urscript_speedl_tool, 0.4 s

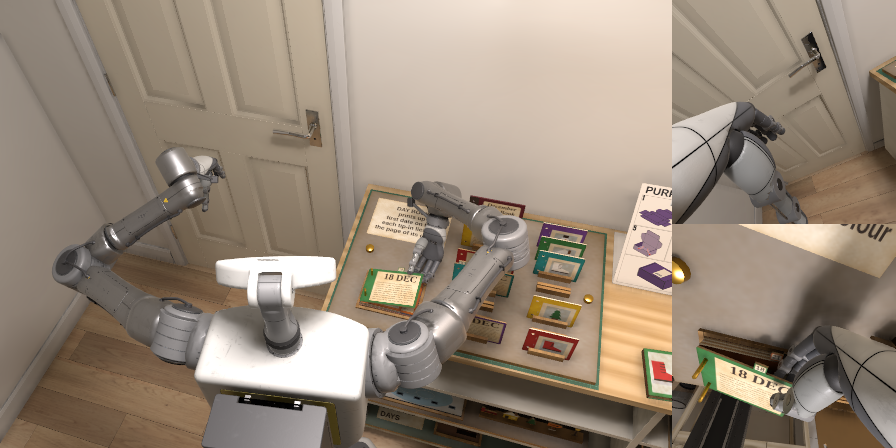R 124 1445 976, -54 11 -83, 25 97 -3, 16, tips 16 34 134, 25 67 135, 6 67 135, -11 68 131. L -412 1233 1128, 0 100 0, -15 0 -99, 104, tips 9 10 133, 25 -112 135, 7 -113 135, -11 -113 131. Base. Camera 1523, -5 78 63, 100 6 0

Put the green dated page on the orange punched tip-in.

speedl(in_tool([-0.003, -0.007, -0.001, 0.00, 0.00, 0.00]), a=5) # right
rq_move(213) # right
set_thumb([0.000, 0.000, 0.000]) # right
set_index([0.000, 0.000, 0.000]) # right
set_middle([0.000, 0.000, 0.000]) # right
set_ring([0.000, 0.000, 0.000]) # right
speedl(in_tool([0.000, 0.000, 0.000, 0.00, 0.00, 0.00]), a=5) # left
rq_move(0) # left
set_thumb([0.000, 0.000, 0.000]) # left
set_index([0.000, 0.000, 0.000]) # left
set_middle([0.000, 0.000, 0.000]) # left
set_ring([0.000, 0.000, 0.000]) # left
set_base([0.000, 0.000, 0.000])
